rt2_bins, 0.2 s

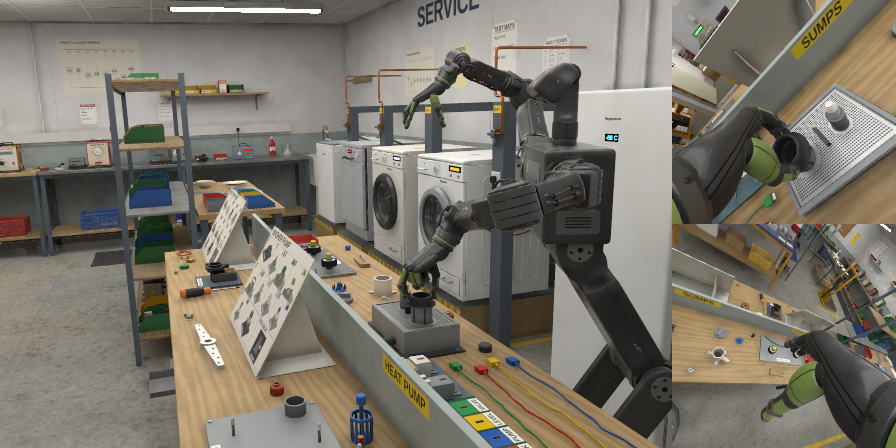R 381 -311 535, 0 0 -100, 100 0 0, 96, tips 15 -12 123, 21 106 124, 4 106 125, -13 107 122, -28 104 102. L 408 214 129, -3 1 -100, -97 -25 2, 47, tips 15 -14 124, 23 -75 125, 6 -76 125, -10 -43 56, -22 -41 51. Base. Camera 433 1613 600, 13 -97 -20, -99 -12 -3

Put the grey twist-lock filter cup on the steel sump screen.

0 128 128 128 128 128 128 0 128 128 128 128 128 128 128 128 128 128 128 128 128 128 128 128 129 122 128 128 128 171 128 128 128 128 128 128 128 128 128 128 128 128 128 128 128 128 128 128
